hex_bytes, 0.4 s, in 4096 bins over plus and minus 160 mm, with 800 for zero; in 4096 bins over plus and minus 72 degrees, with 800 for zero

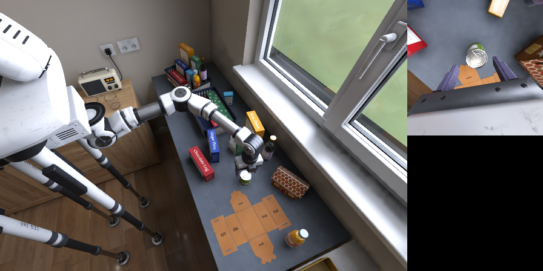R 154 818 416, 0 100 -1, 98 0 20, 77. Base. Camera 921, -5 78 62, 100 6 0

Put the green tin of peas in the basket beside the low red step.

81382AA4C8008008006EF800800800
